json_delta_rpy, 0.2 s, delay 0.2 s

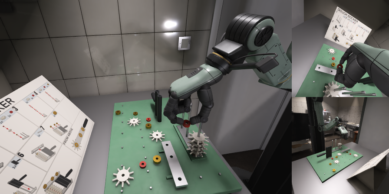R 529 176 175, 1 11 -99, 100 -8 0, 6, tips 23 38 129, 24 72 131, 8 54 78, -14 50 69. Base. Camera 631 481 422, 2 -89 -46, -100 0 -4

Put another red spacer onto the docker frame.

{"arm": {"position": {"x": -5.6, "y": -4.3, "z": 5.3}, "rotation": {"roll": -0.1, "pitch": 0.1, "yaw": 8.3}, "grip": 0.00}}
